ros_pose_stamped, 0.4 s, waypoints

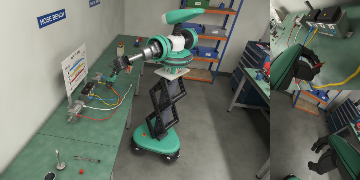R 336 -264 171, -1 0 -100, 4 -100 0, 32, tips 15 23 125, 24 70 125, 6 70 125, -10 40 66, -21 39 60. L 355 406 83, 0 -1 -100, 15 -99 1, 7, tips 15 -37 123, 24 -58 125, 6 -59 125, -10 -43 56, -22 -42 51. Base. Camera -775 1231 992, 58 -60 -56, -69 -72 6
right_pose: {position: {x: 0.3363, y: -0.2637, z: 0.1712}, orientation: {x: 1.000, y: 0.018, z: -0.004, w: 0.000}}
right_gripper: {position: 0.0320}
right_thumb: {thumb_x: 0.0153, thumb_y: 0.0234, thumb_z: 0.1246}
right_index: {index_x: 0.0239, index_y: 0.0705, index_z: 0.1251}
right_middle: {middle_x: 0.0063, middle_y: 0.0704, middle_z: 0.1249}
right_ring: {ring_x: -0.0097, ring_y: 0.0400, ring_z: 0.0657}
right_little: {little_x: -0.0213, little_y: 0.0394, little_z: 0.0597}
left_pose: {position: {x: 0.3553, y: 0.4064, z: 0.0831}, orientation: {x: 0.997, y: 0.076, z: -0.001, w: 0.005}}
left_gripper: {position: 0.0070}
left_thumb: {thumb_x: 0.0149, thumb_y: -0.0365, thumb_z: 0.1235}
left_index: {index_x: 0.0242, index_y: -0.0584, index_z: 0.1248}
left_middle: {middle_x: 0.0063, middle_y: -0.0586, middle_z: 0.1250}
left_ring: {ring_x: -0.0099, ring_y: -0.0430, ring_z: 0.0560}
left_little: {little_x: -0.0217, little_y: -0.0418, little_z: 0.0507}
base: {forward: 0.0000, left: 0.0000, turn_left: 0.000}

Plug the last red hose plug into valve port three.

right_pose: {position: {x: 0.3363, y: -0.2637, z: 0.1711}, orientation: {x: 1.000, y: 0.018, z: -0.004, w: 0.001}}
right_thumb: {thumb_x: 0.0151, thumb_y: 0.0229, thumb_z: 0.1244}
right_index: {index_x: 0.0239, index_y: 0.0704, index_z: 0.1251}
right_middle: {middle_x: 0.0063, middle_y: 0.0708, middle_z: 0.1249}
right_ring: {ring_x: -0.0097, ring_y: 0.0399, ring_z: 0.0657}
right_little: {little_x: -0.0211, little_y: 0.0394, little_z: 0.0598}
left_pose: {position: {x: 0.3465, y: 0.4454, z: 0.0758}, orientation: {x: 0.994, y: 0.105, z: 0.000, w: 0.005}}
left_gripper: {position: 0.0000}
left_thumb: {thumb_x: 0.0241, thumb_y: -0.0886, thumb_z: 0.0844}
left_index: {index_x: 0.0177, index_y: -0.0299, index_z: 0.1088}
left_middle: {middle_x: 0.0042, middle_y: -0.0290, middle_z: 0.1054}
left_ring: {ring_x: -0.0102, ring_y: -0.0426, ring_z: 0.0557}
left_little: {little_x: -0.0213, little_y: -0.0418, little_z: 0.0507}
base: {forward: 0.0000, left: -0.0001, turn_left: 0.000}
